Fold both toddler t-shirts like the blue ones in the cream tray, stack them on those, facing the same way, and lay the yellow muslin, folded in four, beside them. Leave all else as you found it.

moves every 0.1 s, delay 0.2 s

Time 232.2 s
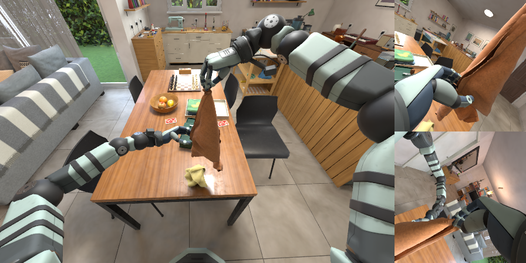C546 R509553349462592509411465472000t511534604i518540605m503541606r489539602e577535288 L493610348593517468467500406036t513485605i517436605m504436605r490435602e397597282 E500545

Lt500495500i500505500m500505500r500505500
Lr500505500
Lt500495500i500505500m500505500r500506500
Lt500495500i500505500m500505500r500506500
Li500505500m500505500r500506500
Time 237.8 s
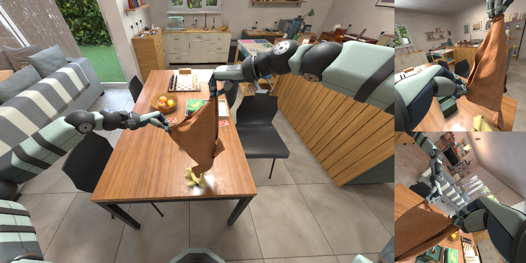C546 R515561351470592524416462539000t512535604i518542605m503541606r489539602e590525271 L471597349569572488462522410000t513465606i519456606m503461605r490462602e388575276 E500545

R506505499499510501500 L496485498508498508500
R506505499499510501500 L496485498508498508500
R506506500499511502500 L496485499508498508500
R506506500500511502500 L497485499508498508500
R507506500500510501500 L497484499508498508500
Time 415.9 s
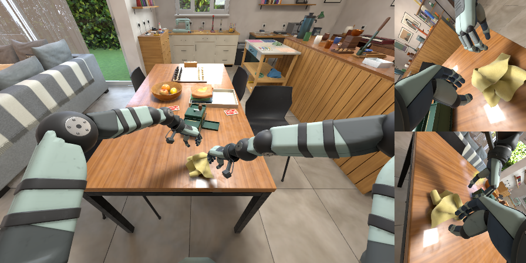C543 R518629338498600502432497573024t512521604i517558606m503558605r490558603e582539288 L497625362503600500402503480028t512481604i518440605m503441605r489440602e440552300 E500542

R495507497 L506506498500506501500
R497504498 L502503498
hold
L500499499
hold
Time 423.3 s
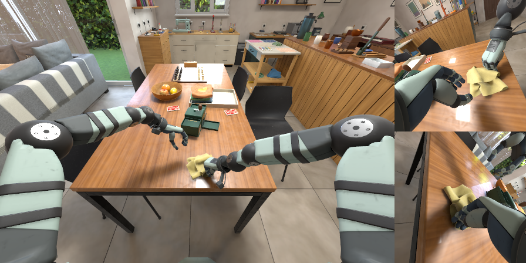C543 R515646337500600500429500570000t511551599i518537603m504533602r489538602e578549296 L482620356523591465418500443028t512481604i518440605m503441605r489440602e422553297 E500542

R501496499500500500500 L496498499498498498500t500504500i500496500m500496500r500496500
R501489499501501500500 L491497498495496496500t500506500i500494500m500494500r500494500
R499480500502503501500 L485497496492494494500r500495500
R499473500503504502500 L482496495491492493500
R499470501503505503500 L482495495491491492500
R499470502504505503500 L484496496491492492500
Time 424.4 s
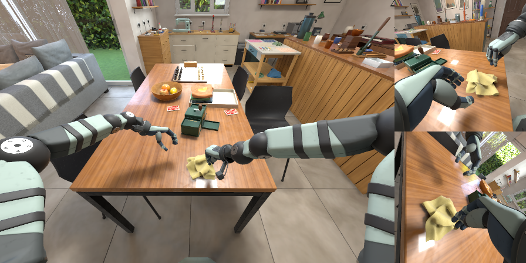C543 R515621340491599513442484580000t511549600i518540604m504533601r489539602e582535285 L469616353553571453434500425039t512486604i518434605m503435605r489434602e407561291 E500542

R499466505510510506500t502501500i499494497m499505502 L491497495494493493500
R500467505511510506500t501498502i500496497m499506503 L492497495494493493500
R499467505511510506500t500491504i500500498m498508504 L493498495495493493500
R498467505511509506500t500490504 L495499496496494493500
R499467505511509505500t500491504i500501500 L496499496496494494500
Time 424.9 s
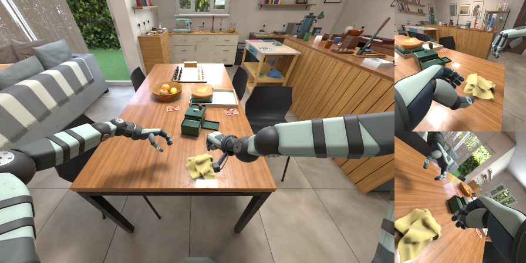C543 R514603344484593534460463584000t511549601i519540603m504535601r489542602e583529279 L465615351568557455444500417039t512486604i518434605m503435605r489434602e399566286 E500542

R500467503511508504500i501500500m499507503 L497499496496494494500
R500467502511507504500t499492504 L498500496496495494500
R500467502511507504500t499488504i501502501m499507503 L499501496496495494500
R500467502510507503500t498488504 L500500496497495494500
R500467501510506502500t498489503e490489491 L500500496497496494500e493514494
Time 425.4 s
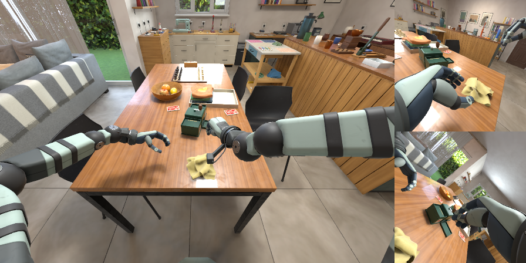C543 R513584347483582554475443579000t512548602i520541604m504536601r489542602e579521272 L464615350578546458453500412039t512486604i518434605m503435605r489434602e394571282 E500542

R500467501510505503500i501501500 L500500496497496494500
R500467501510505503500t497489503i501501501 L500500496497496494500
R501467501510505502500 L501500496498496495500
R501469500509504502500t497492502i501500500 L500499496498496496500
R501473499508504502500m499505503 L501500496498497496500
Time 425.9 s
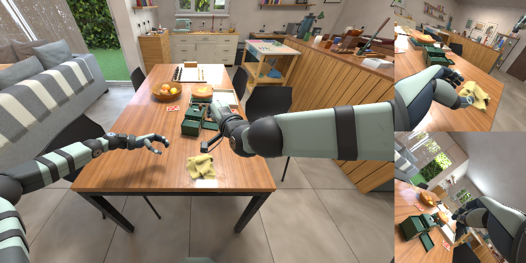C543 R513568348485572568484430570000t512547601i521541604m504537601r489542602e573515266 L464615349585536462459500409039t512486604i518434605m503435605r489434602e390577279 E500542

R501479499506503501500i501500500e496497496 L501500498499498497500
R501485499504502500500e501501501 L501500498499499498500
R502492499502501500500
hold
R501499499
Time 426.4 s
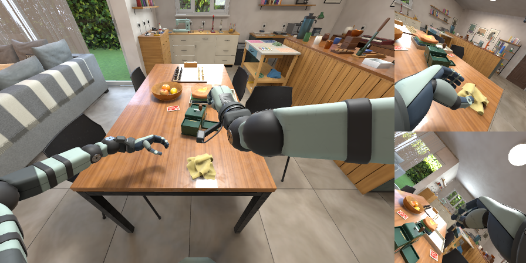C543 R513558348487565575488424564000t512547601i521540604m504537601r489542602e572513263 L464615348588531464462500407039t512486604i518434605m503435605r489434602e389579277 E500542

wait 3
L502499499
R502500499
L502499499
hold
hold
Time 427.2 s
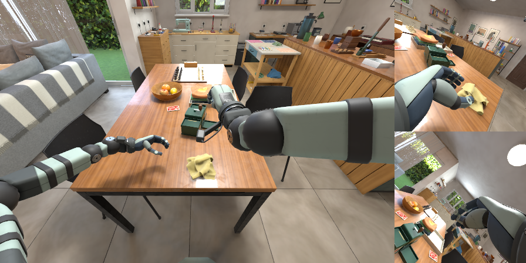C543 R513558348487565575488424564000t512547601i521540604m504537601r489542602e572514263 L464615348588531464462500408039t512486604i518434605m503435605r489434602e389579277 E500542

hold
R502508497497499500500t496491503m499507503r500502500
R503517496493498499500t496483504i501508502m499513503r500508501
R504526495489496498500t496477504i501517502m498519503r500512501
R504532494486496497500t496473504i501518502m499518503r500515500
R505534493486496497500t496478502i500514500m499513501r500510499
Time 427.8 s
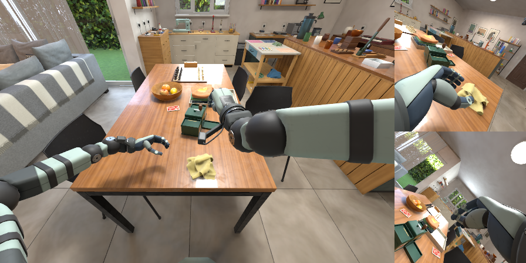C543 R514563348487570570486428568000t513545601i522542604m503540601r489546602e575515265 L464615348588531464462500408039t512486604i518434605m503435605r489434602e389579277 E500542

R504535493486496497500t500489501m501508501r500507499
R503535494486495497500t501496500i499503500r500503500
R503535494487495497500t502499500i498501500
R504535494488496497500i498500500
R503536494488496496500t502500500i498499500
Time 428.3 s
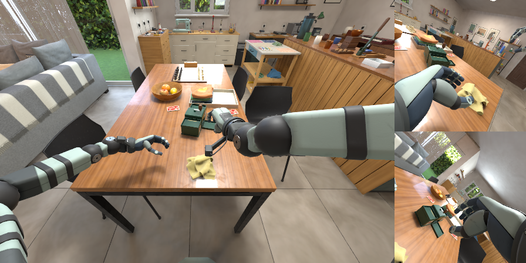C543 R515583344486586549476449583028t509519605i522560605m503559604r489559602e580520270 L464615348588531464462500408039t512486604i518434605m503435605r489434602e389579277 E500542

R502535495488496496500i498499500m500500501
R502535495488496496500e502515518
R502536495489496496500
R502536495490496497500
R501536495490496496500t501501499i499500500m500499500
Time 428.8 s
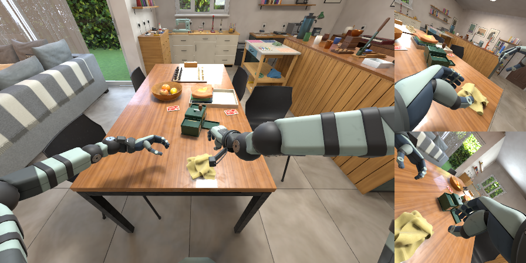C543 R516603341490596527467471590027t511519605i519559605m503560605r489559602e581527278 L464615348588531464462500408039t512486604i518434605m503435605r489434602e389579277 E500542

R501536495490496496500
R501536494490495496500t501500500
R501535495490495496500
R501536496492496496500
R501536497494497497500
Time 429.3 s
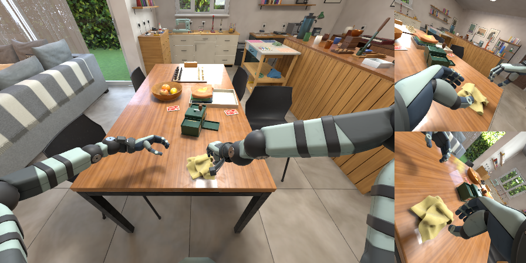C543 R517623338496600508458491590026t512520604i518559605m503559605r489559602e578535287 L464615348588531464462500408039t512486604i518434605m503435605r489434602e389579277 E500542

R500533498
R500529498
R501523499500500500500e499519511
R501516499
R501508499
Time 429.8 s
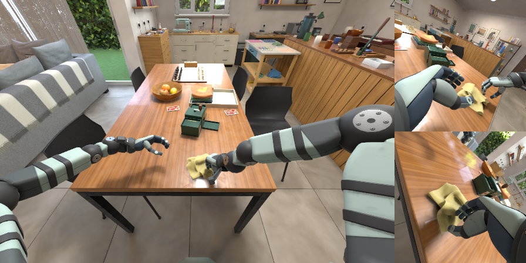C543 R517641337500600501455499589027t512520605i518559605m503559605r489559602e575545294 L464615348588531464462500408039t512486604i518434605m503435605r489434602e389579277 E500542

hold
hold
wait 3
R500500500
R500502499
R500503499 L501499499
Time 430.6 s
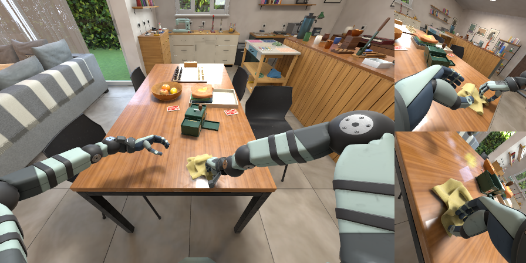C543 R517644337500600501455499589027t512520605i518559605m503559605r489559602e575546295 L464615348588531464462500408039t512486604i518434605m503435605r489434602e389579277 E500542

R501502499
R501502499
R501503499
hold
hold
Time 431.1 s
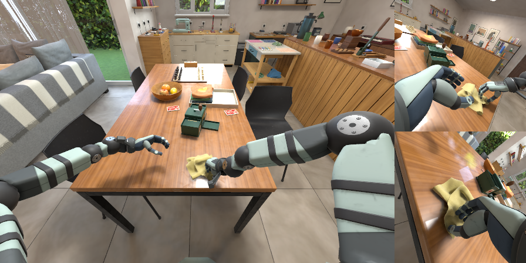C543 R517645337500600501455499589026t512520605i518558605m503559605r489559602e575547296 L464615348588531464462500408039t512486604i518434605m503435605r489434602e389579277 E500542

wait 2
Rt500504500i500498501m500497500r500496500
Rt500506500i500496500m500495500r500495500
Rr500495500
Rt500505500i500494500m500495500r500495500
Rt500505500m500495500r500495500
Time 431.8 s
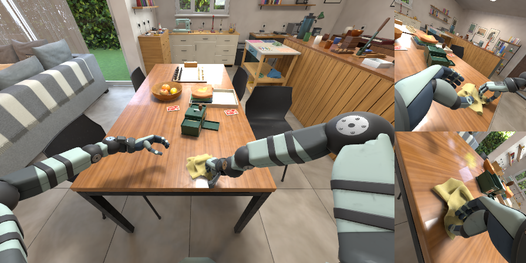C543 R517645338499600501455499589020t513523605i517556605m503555605r489556602e575547296 L464615348588531464462500408039t512486604i518434605m503435605r489434602e389579277 E500542

R502503498t500505500i500495500m500495500r500495500
R502503498t500506500i500494500m500495500r500494500
Rt500506500i500494500m500495500r500495500
Rt500506500i500494500m500495500r500494500
Rt500506500i500493500m500495500r500494500
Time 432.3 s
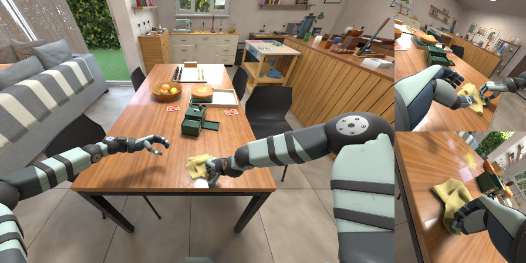C543 R517645338499600501455498589005t513531605i518550606m503548605r489547602e575547296 L464615348588531464462500408039t512486604i518434605m503435605r489434602e389579277 E500542

R502502497t500506500i500493500m500495500r500494500
Rt500506499i500493498m500494500r500494500
Ri500494498m500496500
Rt501510497i499493498m501497499
Rt501515495i499490497m501496498
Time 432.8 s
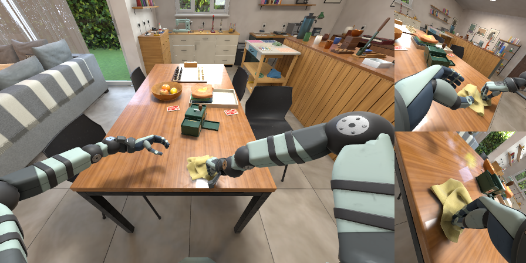C543 R517645338499600501455499589000t512536605i518544606m503541606r489539603e575547296 L464615348588531464462500408039t512486604i518434605m503435605r489434602e389579277 E500542

Rt502519493i499488495m501495497
Ri499488495
hold
R501502498m500494497
hold
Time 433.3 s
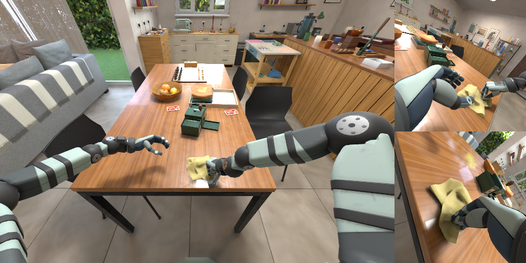C543 R517645337500600501455499589000t512539605i520542605m503540606r489538603e575547296 L464615348588531464462500408039t512486604i518434605m503435605r489434602e389579277 E500542

hold
Rt502516494
hold
Rt503516494
hold
hold
